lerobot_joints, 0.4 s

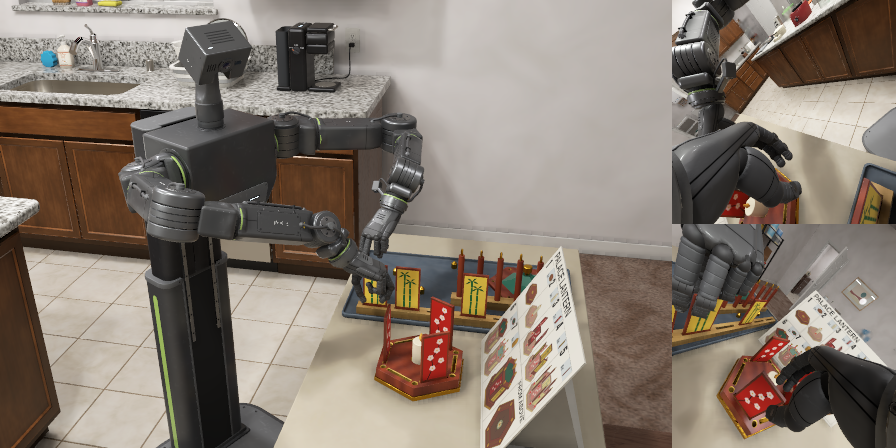R joints 104 28 -114 104 67 -38 48, 537 4 183, 5 5 -100, 73 68 7, 26, tips 13 20 104, 19 59 105, 5 58 105, -8 34 56, -18 33 50. L joints 86 56 -88 112 110 -60 -41, 443 129 196, 0 0 -100, 0 100 0, 26, tips 12 -20 104, 20 -59 106, 5 -59 105, -8 -34 56, -18 -33 50. Torso joints 770. Base. Camera 1354 -1024 979, -60 67 -43, 75 66 -2
{"right_j1.pos": 103.6, "right_j2.pos": 28.4, "right_j3.pos": -113.7, "right_j4.pos": 103.8, "right_j5.pos": 66.6, "right_j6.pos": -37.6, "right_j7.pos": 48.1, "right_grip.pos": 32, "right_thumb_x.pos": 12.8, "right_thumb_y.pos": 20.0, "right_thumb_z.pos": 104.4, "right_index_x.pos": 19.0, "right_index_y.pos": 58.6, "right_index_z.pos": 105.2, "right_middle_x.pos": 4.6, "right_middle_y.pos": 58.2, "right_middle_z.pos": 105.3, "right_ring_x.pos": -8.2, "right_ring_y.pos": 33.8, "right_ring_z.pos": 56.0, "right_little_x.pos": -18.0, "right_little_y.pos": 32.7, "right_little_z.pos": 49.7, "left_j1.pos": 85.7, "left_j2.pos": 56.1, "left_j3.pos": -87.7, "left_j4.pos": 111.9, "left_j5.pos": 110.3, "left_j6.pos": -60.1, "left_j7.pos": -40.6, "left_grip.pos": 32, "left_thumb_x.pos": 12.0, "left_thumb_y.pos": -20.3, "left_thumb_z.pos": 104.4, "left_index_x.pos": 19.8, "left_index_y.pos": -59.0, "left_index_z.pos": 105.6, "left_middle_x.pos": 5.3, "left_middle_y.pos": -58.6, "left_middle_z.pos": 105.4, "left_ring_x.pos": -8.3, "left_ring_y.pos": -33.7, "left_ring_z.pos": 55.8, "left_little_x.pos": -18.0, "left_little_y.pos": -32.9, "left_little_z.pos": 49.8, "t1.pos": 770.3, "forward.pos": 0.0, "left.pos": 0.0, "turn_left.pos": 0.0}

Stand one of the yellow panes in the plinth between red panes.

{"right_j1.pos": 105.2, "right_j2.pos": 36.9, "right_j3.pos": -114.3, "right_j4.pos": 108.3, "right_j5.pos": 91.0, "right_j6.pos": -33.0, "right_j7.pos": 8.5, "right_grip.pos": 33, "right_thumb_x.pos": 13.0, "right_thumb_y.pos": 19.6, "right_thumb_z.pos": 104.4, "right_index_x.pos": 18.8, "right_index_y.pos": 58.8, "right_index_z.pos": 105.0, "right_middle_x.pos": 4.4, "right_middle_y.pos": 58.4, "right_middle_z.pos": 105.3, "right_ring_x.pos": -8.2, "right_ring_y.pos": 33.8, "right_ring_z.pos": 56.1, "right_little_x.pos": -18.0, "right_little_y.pos": 32.9, "right_little_z.pos": 50.2, "left_j1.pos": 85.7, "left_j2.pos": 56.1, "left_j3.pos": -87.7, "left_j4.pos": 111.9, "left_j5.pos": 110.2, "left_j6.pos": -60.1, "left_j7.pos": -40.5, "left_grip.pos": 32, "left_thumb_x.pos": 12.1, "left_thumb_y.pos": -20.1, "left_thumb_z.pos": 104.4, "left_index_x.pos": 19.2, "left_index_y.pos": -59.1, "left_index_z.pos": 105.6, "left_middle_x.pos": 5.3, "left_middle_y.pos": -58.5, "left_middle_z.pos": 105.4, "left_ring_x.pos": -8.3, "left_ring_y.pos": -33.7, "left_ring_z.pos": 55.8, "left_little_x.pos": -17.8, "left_little_y.pos": -32.9, "left_little_z.pos": 49.7, "t1.pos": 770.2, "forward.pos": 0.2, "left.pos": -0.1, "turn_left.pos": 0.0}
